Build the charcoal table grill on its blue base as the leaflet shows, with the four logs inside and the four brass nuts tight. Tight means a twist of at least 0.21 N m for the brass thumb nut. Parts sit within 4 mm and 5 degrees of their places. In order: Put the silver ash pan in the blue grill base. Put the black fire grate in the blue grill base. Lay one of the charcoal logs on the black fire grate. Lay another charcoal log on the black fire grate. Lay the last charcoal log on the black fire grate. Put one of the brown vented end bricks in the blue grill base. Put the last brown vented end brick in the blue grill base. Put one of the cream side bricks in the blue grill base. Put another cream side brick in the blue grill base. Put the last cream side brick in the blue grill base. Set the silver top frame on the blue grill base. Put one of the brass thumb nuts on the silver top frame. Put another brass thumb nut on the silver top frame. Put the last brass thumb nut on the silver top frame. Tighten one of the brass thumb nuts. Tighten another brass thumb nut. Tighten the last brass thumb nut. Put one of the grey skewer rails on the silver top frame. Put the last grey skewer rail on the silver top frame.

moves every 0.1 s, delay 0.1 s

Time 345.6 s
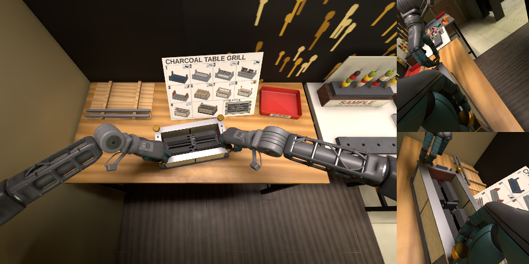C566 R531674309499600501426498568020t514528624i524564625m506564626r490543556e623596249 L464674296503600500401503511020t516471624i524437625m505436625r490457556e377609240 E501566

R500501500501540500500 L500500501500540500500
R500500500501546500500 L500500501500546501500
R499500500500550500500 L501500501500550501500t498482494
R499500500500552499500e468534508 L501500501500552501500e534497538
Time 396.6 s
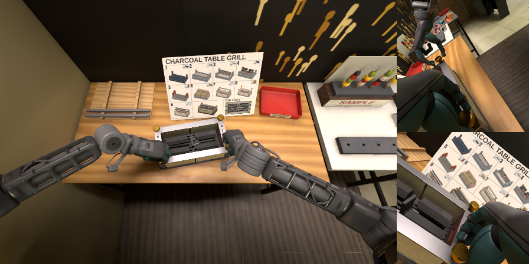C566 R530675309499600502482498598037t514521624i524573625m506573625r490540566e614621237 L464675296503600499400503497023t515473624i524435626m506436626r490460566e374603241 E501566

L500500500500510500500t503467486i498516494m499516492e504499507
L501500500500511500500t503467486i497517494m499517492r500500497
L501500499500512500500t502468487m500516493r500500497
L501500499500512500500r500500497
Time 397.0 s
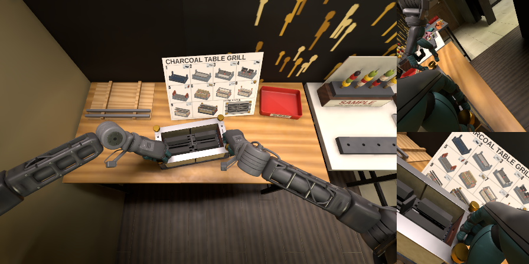C566 R530675310499600502482498598037t515521624i524573625m506573625r490540566e614621237 L464675296503600500401503511019t517470624i523435625m505438625r490460562e376604244 E501566

L500500499500511500500t500468486r500499497
R500500500 L500500499500511500500
L500500499499512500500t498468486m500514494r500499497
L500500498499511500500
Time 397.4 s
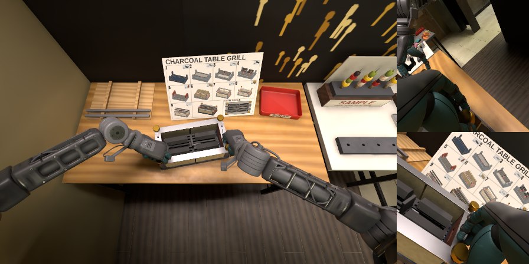C566 R530675310499600502482498598037t515521624i524573625m506573625r490540566e614621237 L464675296503600500404503527018t520470624i523435625m505438625r490459559e378605247 E501566

L500500498500509500500t495469487r500499498
hold
Lt493469487r500499499
hold
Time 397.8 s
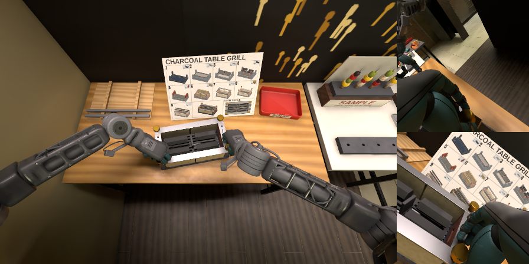C566 R530675310499600502482498598037t514521624i524573625m506573625r490540566e614621237 L464675297503600499407503536018t521470624i522435625m504439625r490457556e380605248 E501566

Lt491469486
Rt500505500i500495500m500496500 Lt496477492i499514496m501510496
Lt497492498i500505499m501503499
R501501499i500495500m500496500 Lt500501500i500499500m500499500
Rt500504500i500495500m500496500 Lt500503500i500497500m500497500
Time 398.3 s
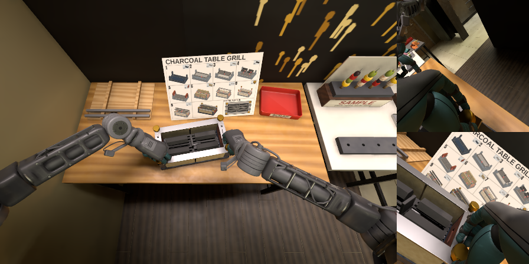C566 R530675310499600502482498598029t515524624i524568625m506569625r490540566e614621237 L464675297503600499407503536019t522471624i523434626m504439625r490457556e380605248 E501566

R500500499t500499500i500495500m500496500 Lt499504500i499495500m499495500
Ri500495500m500496500 Lt496507500i500493500m500490500r500502504
R500500500500501500500i500499500m500496500 Lt495506500i501496500m501491500r500503506
R500500499500503500500m500496500 Lt495503500m502495500r500502506
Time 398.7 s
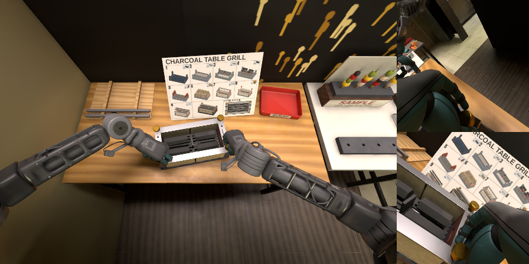C566 R530675310499600502483498598025t515524624i524564626m506564625r490540566e614621237 L464675296503600499407503536035t518478624i523428626m504429625r490459560e380605248 E501566

R500500499500505500500t501507499i499495499m500498499 Lr500500506
R500501499499507500500t502520495i498489497m500492497r500500497
R500501499499509499500t503530489i497483494m499487493
R500500499500510499500t504531488i497482493m499485493r500500497
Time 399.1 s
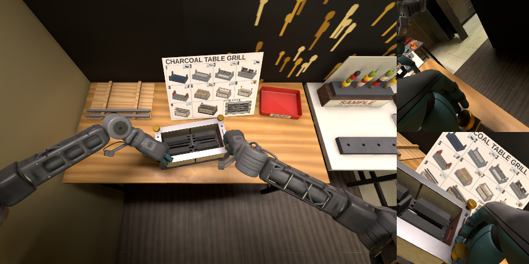C566 R530675309500600502490498600020t514528624i524563626m506564625r490540564e612623237 L464675296503600499407503536037t516479624i524428626m506427625r490460565e380605248 E501566

R501500500500510500500t504531488i497481493m499483493r500500497
R501500500500510500500
R501500500500511500500t507531488m500483492r500500497
R501501499500511500500r500500497
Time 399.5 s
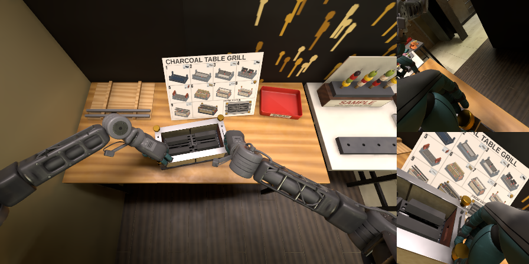C566 R530675309500600502507498600018t511529624i525561625m506564625r490540560e608626237 L464675296503600499407503536037t516479624i524428626m506427625r490459566e380605248 E501566

R501501499500511499500
R501500499500510499500i496484494r500501498
R501500499500510500500t510531488r500501498
R501501499500510500500e493503503
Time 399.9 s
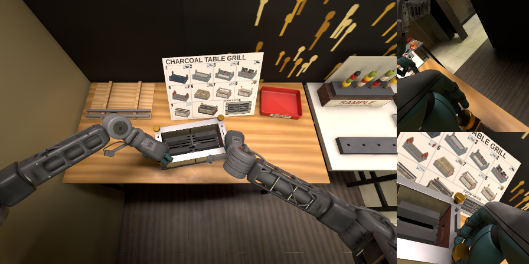C566 R530675309501600502519498598018t510529623i525560625m508564625r490541558e605629237 L464675296503600499407503536037t516479624i524428626m506427625r490459566e380605248 E501566

R502501499500509499500t513531487m497481491r500501499
hold
Rt515531487r500502499
hold
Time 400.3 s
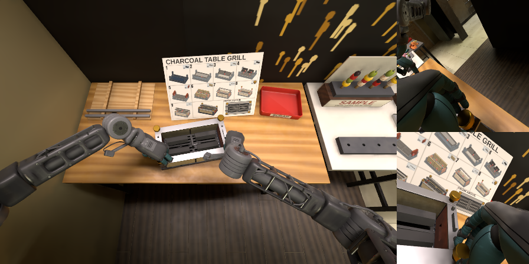C566 R530675309501600502528497596017t508530623i525560625m505564625r490543556e602630238 L464675296503600499407503536037t516479624i524428626m506427625r490459566e380605248 E501566

Rt516531487i496483493m501482492
hold
hold
Rt509516495i497491497m499491496 L500496500
Rt499500500i499500500m499500500 L500490500
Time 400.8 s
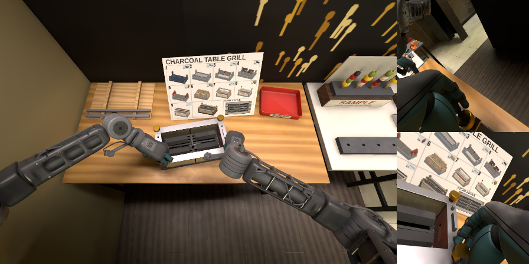C566 R530675309501600502528497596018t509529623i525560625m507564625r490544556e602630238 L464675296503600499407503536037t516479624i524428626m506427625r490459566e380605248 E501566

Rt499498500i500502500m499502500 L500482500
R501500499t500496500i500503500m499504500 L501477499
R500496500t502492500i500510499m499509500r500499502 L501479499
R500490500t504493501i500511499m500507500r500499505 L500486500
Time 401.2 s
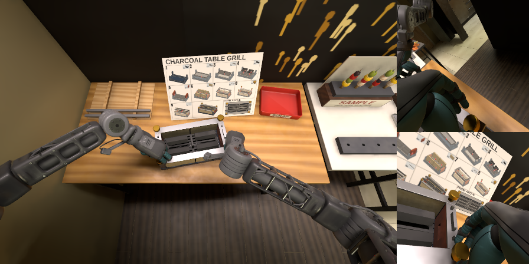C566 R530675309501600502528498596025t509526623i525565626m506568625r490544556e602630238 L464667296503600499407503536037t516479624i524428626m506427625r490459566e378602248 E501566

R500482500t505496501i499508500m501503500r500499505 L500494500
R500477500t504500501i499502500r500499505
R500479500i499499500r500499505
R500486500i499498500r500498504 L500500500
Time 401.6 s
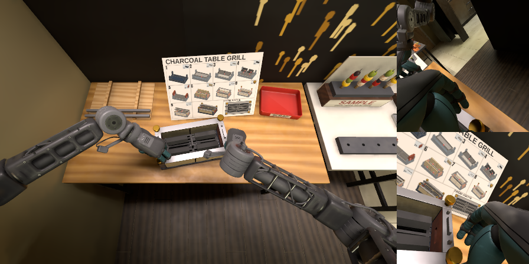C566 R530669309501600502528498596038t514520624i525574625m506573625r490542561e603629239 L464665296503600499407503536037t516479624i524428626m506427625r490459566e377602248 E501566

R500493500r500499503
hold
Rt501500500
hold
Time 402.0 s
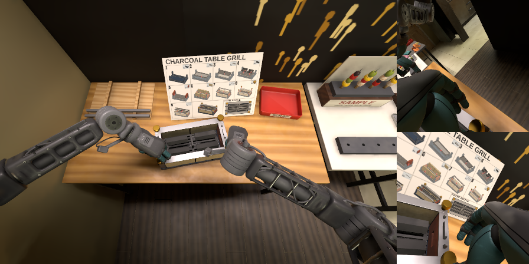C566 R530665309501600502528498596036t515521625i524572625m506573625r490541566e603628240 L464665296503600499407503536037t516479624i524428626m506427625r490459566e377602248 E501566

hold
hold
hold
R501500500
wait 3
B500501495
B500502481
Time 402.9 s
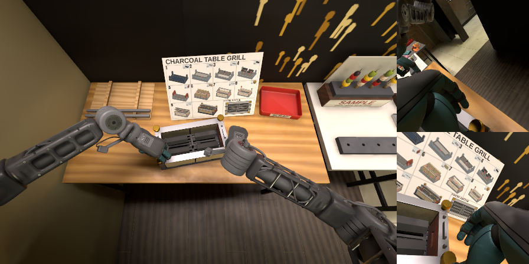C566 R531665309501600502528498596036t515521625i524572625m506573625r490541566e603628240 L464665296503600499407503536037t516479624i524428626m506427625r490459566e377602248 E501566

B500504463
B499506449
B499506444
B500505449
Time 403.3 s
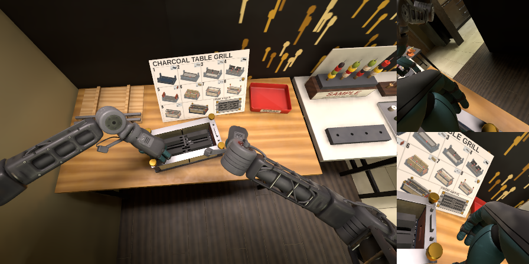C566 R536662309501600502533498594036t515521625i524572625m507573625r490541566e605625234 L468662299503600499409503541037t516479624i524428626m506427625r490459566e381599257 E501566

B500504464
B499502484
hold
hold
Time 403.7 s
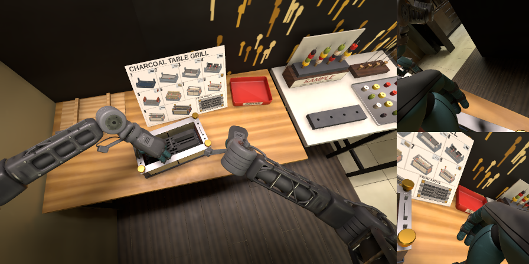C566 R529668310501600502528498596036t515521625i524572625m507573625r490541566e601631241 L462668296503600499407503536037t516479624i524428626m506427625r490459566e376605248 E501566

hold
hold
hold
hold
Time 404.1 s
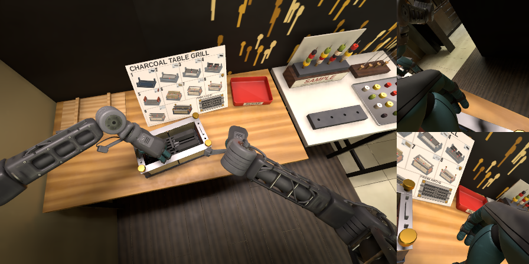C566 R529668310501600502528498596036t515521625i524572625m507573625r490541566e601631241 L462668296503600499407503536037t516479624i524428626m506427625r490459566e376605248 E501566

R506499502500498500500 L496500504500497500500t499495500i500506500m500505500
R515498506500495500500 L491500508500494500500
R529496511499490500500 L483500515500489500500t500495500i500506500m500505500
R540494515499485501500 L477500521500484500500t500496500i500505500m500505500
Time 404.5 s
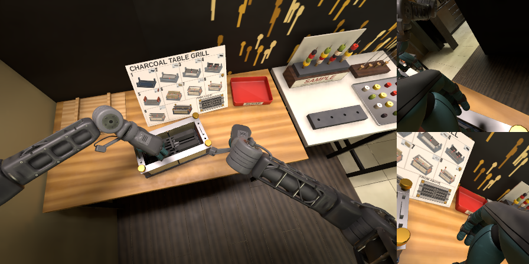C566 R535667312501600502520498598036t515521625i524572625m507572625r490541566e607628239 L458668300503600499404503528026t515474624i524434626m506432625r490459566e374604246 E501566

R548492518499483501500 L472500526500481500500t500496500m500505500
R550492519499482500500 L471500526500480499500t500498499i500502499m500501499
R549492519499483500500 L470500527500480499500t501488497i499507498m500506498r500500499
R545492517499484501500e528465489 L470500527500480500500t500497499i500502499m500502499r501500500
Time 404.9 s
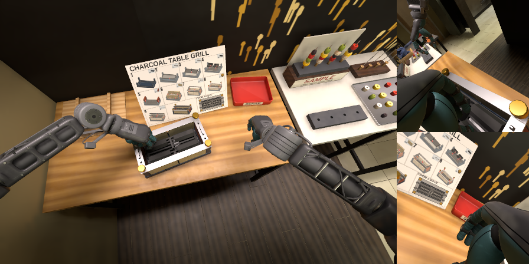C566 R555664320501600500495500600036t515521625i524572625m507572625r490541566e623614233 L446668311504600500400504499015t515468623i523439625m506437624r490459565e371602242 E501566

R534494513499488501500e519473493 L470500527500480500500t501490498i499505499m500506499r500500498
R521497508500493500500 L470501526500480500500t501485495i499507498m500508497r500500497
R509499503500497500500 L469502524500480500500t500502501i500498501m500499501r500500501
L470503523501480500500t499511503i501493502m500494502
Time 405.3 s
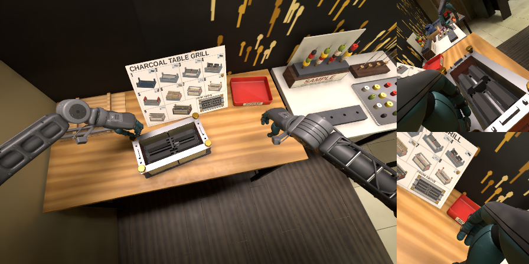C566 R568659324500600500483500599036t515521625i524572625m507572625r490541566e632603231 L437665322504600500405504471000t516457621i523444624m506444623r490460563e372596241 E501566

L471503522501480500500
L471505520501480500500
L470507518500480500500
L470508516500480500500
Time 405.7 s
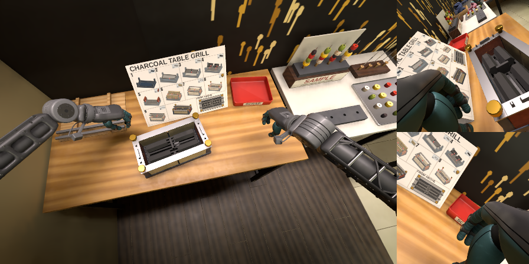C566 R569659324500600500483500599036t515521625i524572625m507572625r490541566e632603231 L425667331504600501417504444017t515469624i523437625m506437625r490459566e371596239 E501566

L470509515501480500500e496495496
L471510514501480500500
L470511513501480500500
L471513511500481500500
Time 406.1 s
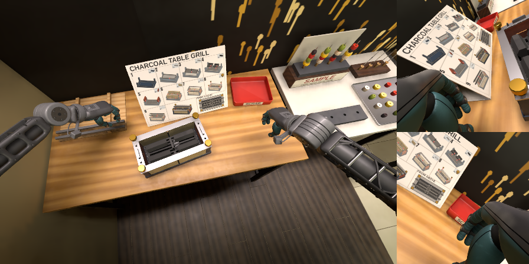C566 R565662324500600500483500599036t515521625i524572625m507572625r490541566e629606231 L409675337504600503437505422017t515469624i523437625m506437625r490459566e366598237 E501566

L470514509500480500500
L471514508501480500500
L470515507501480500500
L470517506500480500500
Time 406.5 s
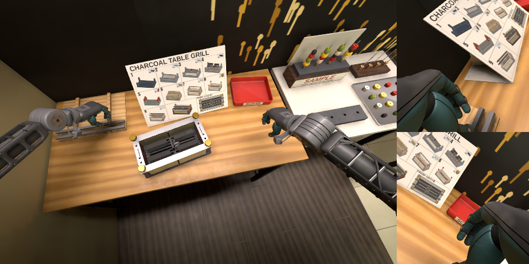C566 R565662324500600500483500599036t515521625i524572625m507572625r490541566e629606231 L396681340503600504462505408017t515469624i523437625m506437625r490459566e366599236 E501566

L471518505500480500500
L471518504501480501500
L470518504501480501500
L470517504500480500500
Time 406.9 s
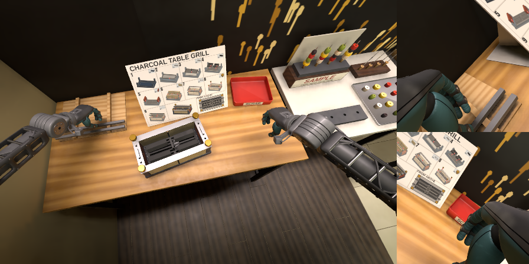C566 R565662324500600500483500599036t515521625i524572625m507572625r490541566e629606231 L385688342501600505487505401017t515469624i523437625m506437625r490459566e367601236 E501566

L472517504500481500500
L474516504501482501500
L480512502501486501500
L487508501500491500500
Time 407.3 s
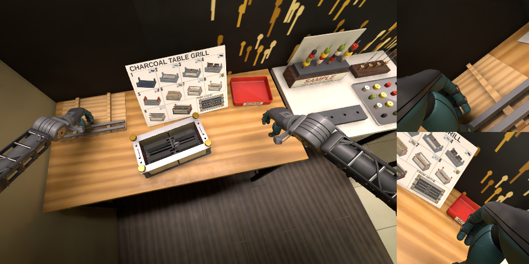C566 R565662324500600500483500599036t515521625i524572625m507572625r490541566e629606231 L374695344500600505513505401017t515469624i523437625m506437625r490459566e370605237 E501566

L493503501500496500500
hold
L500500500
hold
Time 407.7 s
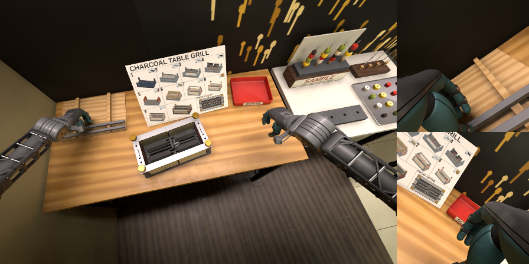C566 R565662324500600500483500599036t515521625i524572625m507572625r490541566e629606231 L371696344500600505519505402017t515469624i523437625m506437625r490459566e371607237 E501566

L500501500
L500507501
L500513501
L501515500
L500512500
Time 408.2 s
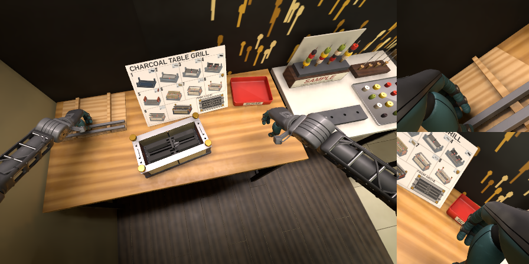C566 R565662324500600500483500599036t515521625i524572625m507572625r490541566e629606231 L371699344500600505519505402017t515469624i523437625m506437625r490459566e372608238 E501566

L499507500
hold
hold
Lt499502501
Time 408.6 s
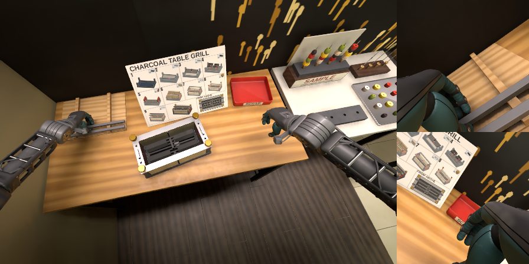C566 R565662324500600500483500599036t515521625i524572625m507572625r490541566e629606231 L371702344500600505518505402016t515468624i523437625m506437625r490459566e373610239 E501566

Lt500497501i500505500m500504500
hold
Lt500501500i500505500m500504500
Li500506500m500504500
Li500501500m500505500
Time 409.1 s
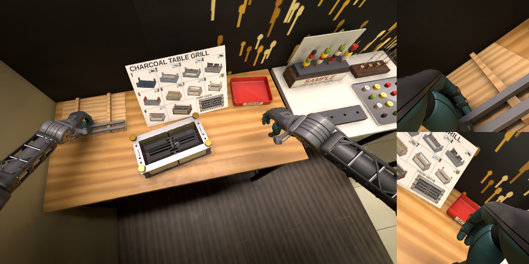C566 R565662324500600500483500599036t515521625i524572625m507572625r490541566e629606231 L371702344500600505518505402010t515467624i524442626m506442625r490459566e373610239 E501566

Lt500495499i500502499m500501499
L501500499t501486496i499505497m500503497r500500498
L502494499t502479493i498509496m500507496r500500497
L505486499t502479492i498511496m500509496r500500497
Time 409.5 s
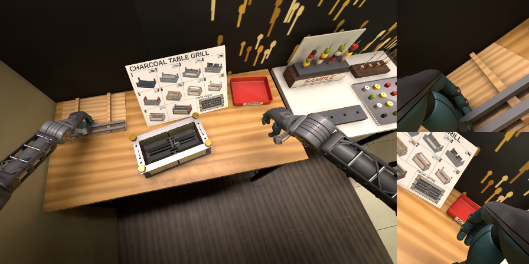C566 R565662324500600499483501599036t515521625i524572625m507572625r490541566e629606231 L372702344500600505519505402008t515465624i524443625m506442625r490459564e373610239 E501566

L514475499500499500500r500500497
L525467496500498500500i498511496r500500497e487485489
L538466493500498500500m499510495r500500497e488487489
L545468491500498500500r500500497e492492492
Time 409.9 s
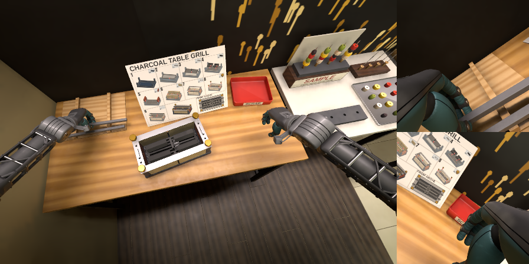C566 R565662324500600500483500599036t515521625i524572625m507572625r490541566e629606231 L382690342499600505521505402007t515464624i524443625m507442625r490459560e368605234 E501566

L550471490500497500500e496496495
L550472490500497500500t503481493r500499498e499498499
L551474490500497500500e502502502
L553477489500497499500e505505506
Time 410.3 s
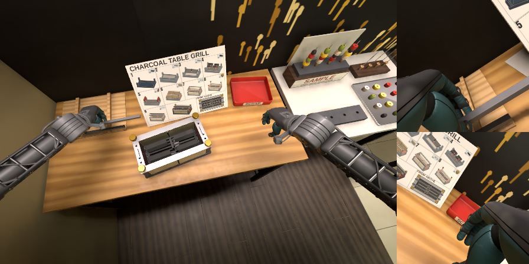C566 R569659324500600499483501599036t515521625i524572625m507572625r490541566e632603231 L406675338499600506525506403007t515464624i524443625m507442625r490459557e371601234 E501566

L554480489499497499500r500499499
L554482489499498500500
R500500501 L555484489500498500500
L556488489500497500500
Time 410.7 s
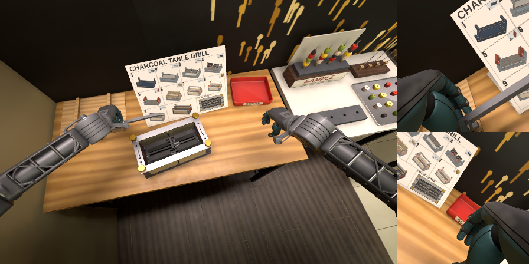C566 R569659324500600499483501599036t515521625i524572625m507572625r490541566e632603231 L429667333499600506529506404007t515464624i524443625m507442625r490458556e376606238 E501566

L557491489500497500500
L557493489500497500500e528520521
L557496488499497500500e531519522
L556499489499497500500e535520521
